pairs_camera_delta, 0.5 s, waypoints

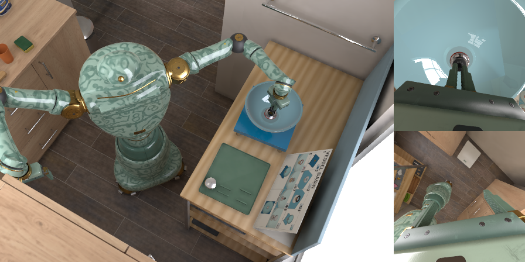R -630 200 1475, -2 42 91, -93 33 -17, 110. L 379 -121 1848, -2 41 91, 49 80 -35, 10. Base. Camera 1808, 2 -42 -91

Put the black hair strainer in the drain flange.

R: position x=+0 y=+0 z=+0 | L: position x=-6 y=+14 z=+17 grip=-10
